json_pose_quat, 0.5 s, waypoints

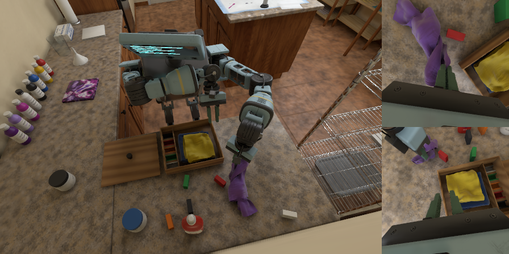R 467 115 1096, 56 -5 -82, -1 -100 5, 22. L 652 169 1020, 8 -11 -99, -77 -64 1, 2. Base. Camera 949 -48 1763, -57 7 -82, 19 98 -5
{"right": {"position": [0.467, 0.115, 1.096], "rotation": [0.027, 0.955, 0.003, 0.295], "gripper": 0.022}, "left": {"position": [0.652, 0.169, 1.020], "rotation": [0.032, 0.904, -0.423, 0.059], "gripper": 0.002}, "base": [0.000, 0.000, 0.000]}

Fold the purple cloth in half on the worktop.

{"right": {"position": [0.467, 0.116, 1.096]}, "left": {"position": [0.652, 0.170, 1.019], "gripper": 0.003}, "base": [0.003, 0.043, 0.000]}
